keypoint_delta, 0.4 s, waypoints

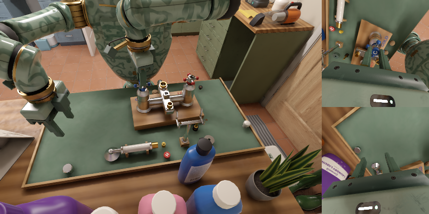R -271 403 271, 1 100 0, 7 0 100, 54. L -55 362 428, 0 100 0, -38 0 93, 21. Base. Camera 1440, 2 76 65, 100 -3 0

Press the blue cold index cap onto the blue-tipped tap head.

R500500499500500500500500500 L500497498508499481493499520 B500500500
